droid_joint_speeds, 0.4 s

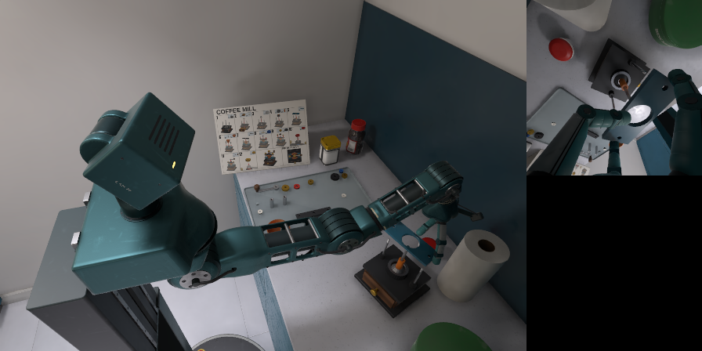R joints -4 75 44 8 -89 166, 698 51 239, -14 -5 -99, -93 -34 14, 116, tips 0 17 132, 79 46 150, -78 45 150. Torso joints 698. Base. Camera 169 -387 991, 13 72 -68, 98 -21 -4

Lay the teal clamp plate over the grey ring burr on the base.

[-0.01, -0.19, 0.07, -0.01, 0.13, -0.02, 0.31, 0.000, 0.000, 0.000, 0.000, 0.000, 0.000, 0.000, 0.000, 0.000, 0.000, 0.000, 0.000, 0.000]
